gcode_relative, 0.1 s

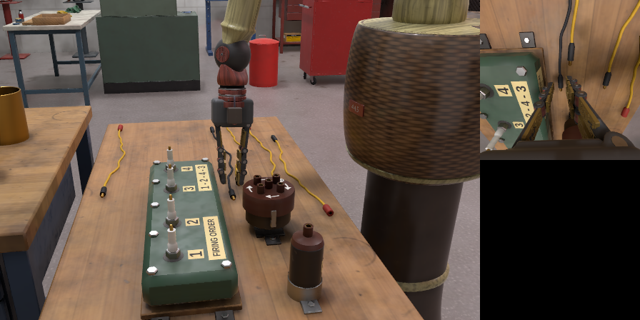R 499 -42 52, 7 17 -98, -98 17 -4, 26. Base. Camera 803 908 512, -30 -87 -39, -95 32 0

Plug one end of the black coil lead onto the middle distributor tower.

G91 G1 X-0.8 Y-0.1 Z-6.6 A0.0 B0.0 C0.0 S26.8
